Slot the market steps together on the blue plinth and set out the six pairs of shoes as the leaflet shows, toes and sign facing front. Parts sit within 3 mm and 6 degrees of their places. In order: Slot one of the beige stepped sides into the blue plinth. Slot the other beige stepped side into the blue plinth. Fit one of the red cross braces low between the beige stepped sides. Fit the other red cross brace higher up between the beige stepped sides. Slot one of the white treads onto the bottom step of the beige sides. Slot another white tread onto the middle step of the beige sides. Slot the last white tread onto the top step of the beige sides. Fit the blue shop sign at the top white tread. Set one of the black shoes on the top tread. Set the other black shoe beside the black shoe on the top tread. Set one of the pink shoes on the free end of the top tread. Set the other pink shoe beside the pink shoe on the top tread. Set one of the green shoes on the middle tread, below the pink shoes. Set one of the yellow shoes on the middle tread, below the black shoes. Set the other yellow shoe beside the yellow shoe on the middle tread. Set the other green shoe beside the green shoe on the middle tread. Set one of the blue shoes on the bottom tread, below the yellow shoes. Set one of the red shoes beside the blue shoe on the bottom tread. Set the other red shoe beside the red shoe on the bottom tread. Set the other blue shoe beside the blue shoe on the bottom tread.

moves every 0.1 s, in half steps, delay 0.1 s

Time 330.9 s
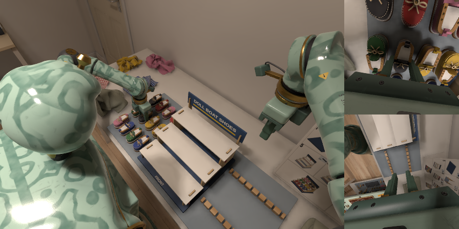C549 R560601318499600500575501566023e549562249 L458694410499600501564501423039e394607416

L502452498
L506424492
L517404486
L535396472
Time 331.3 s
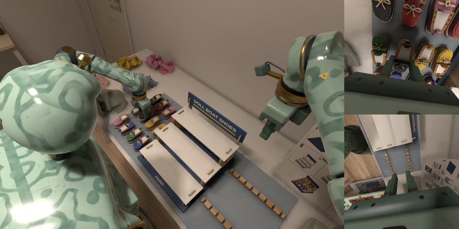C549 R560601318499600500575501566023e549562249 L459685410499600501564501423039e393604416

L550402460
L568414449
L578430445
L585442440500498500500
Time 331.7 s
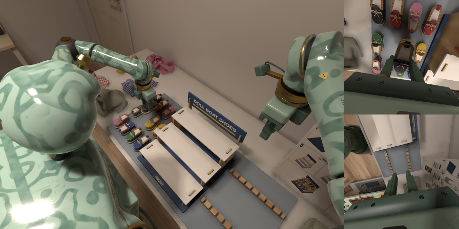C549 R560601318499600500575501566023e549562249 L470665403499600501564501423039e401594416

L590448436
L590454434
L592454434
L592456434500498498500
